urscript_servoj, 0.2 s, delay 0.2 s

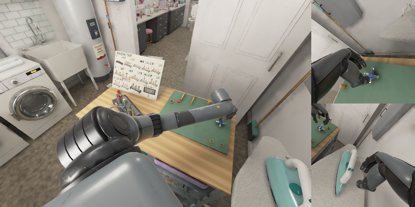R joints 12 46 -12 130 37 -87 30, 526 -238 1108, 0 0 -100, 98 18 0, 34, tips 17 21 123, 26 72 125, 6 72 125, -15 72 121. L joints 32 25 -25 79 25 -60 11, 701 196 966, 6 5 -100, -96 29 -4, 33, tips 17 -22 124, 26 -71 125, 6 -72 124, -13 -40 67. Torso joints 789. Base. Head 54 45. Camera 99 65 1546, 42 57 -71, 81 -59 0
servoj([0.2095, 0.8054, -0.2122, 2.2747, 0.6397, -1.5101, 0.5202]) # right
rq_move(164) # right
set_thumb([0.017, 0.021, 0.123]) # right
set_index([0.026, 0.072, 0.125]) # right
set_middle([0.006, 0.072, 0.125]) # right
set_ring([-0.015, 0.072, 0.121]) # right
servoj([0.5584, 0.4335, -0.4341, 1.3753, 0.4370, -1.0420, 0.1842]) # left
rq_move(167) # left
set_thumb([0.017, -0.022, 0.124]) # left
set_index([0.026, -0.071, 0.125]) # left
set_middle([0.006, -0.072, 0.124]) # left
set_ring([-0.013, -0.040, 0.067]) # left
set_torso([0.789])
set_base([0.000, 0.000, 0.0000])
set_head([0.9382, 0.7868])

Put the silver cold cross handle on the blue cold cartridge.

rq_move(163) # right
set_thumb([0.017, 0.021, 0.124]) # right
set_index([0.026, 0.073, 0.125]) # right
set_middle([0.006, 0.072, 0.124]) # right
servoj([0.5341, 0.5532, -0.5066, 1.4513, 0.6587, -0.9276, -0.2567]) # left
rq_move(168) # left
set_index([0.025, -0.071, 0.125]) # left
set_middle([0.006, -0.071, 0.124]) # left
set_head([0.9400, 0.7865])
